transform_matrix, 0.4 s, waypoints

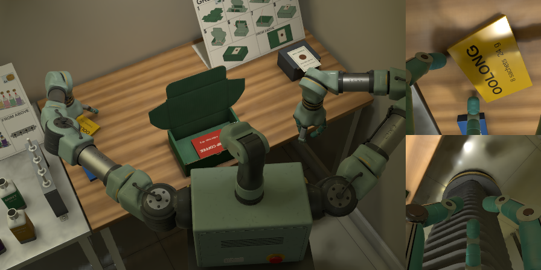R 368 -220 950, 0 0 -100, -87 -50 0, 28, tips 0 -22 147, 19 11 147, -19 11 147. L 551 551 822, 0 0 -100, 75 -66 0, 109, tips 0 97 139, 39 -22 147, -39 -22 147. Base. Camera -592 95 2262, 60 1 -80, -5 -100 -4
right matrix: 0.499 -0.867 -0.003 0.368 -0.867 -0.499 -0.001 -0.220 -0.001 0.003 -1.000 0.950; gripper: 0.028; thumb: 0.000 -0.022 0.147; index: 0.019 0.011 0.147; middle: -0.019 0.011 0.147
left matrix: 0.659 0.753 -0.004 0.551 0.753 -0.659 -0.001 0.551 -0.004 -0.002 -1.000 0.822; gripper: 0.109; thumb: 0.000 0.097 0.139; index: 0.039 -0.022 0.147; middle: -0.039 -0.022 0.147
base: 0.000 0.000 0.000

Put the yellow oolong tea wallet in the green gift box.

right matrix: 0.499 -0.867 -0.001 0.368 -0.867 -0.499 0.000 -0.220 0.000 0.001 -1.000 0.950; thumb: 0.000 -0.021 0.147
left matrix: 0.659 0.752 -0.001 0.557 0.752 -0.659 0.000 0.546 -0.001 0.000 -1.000 0.815
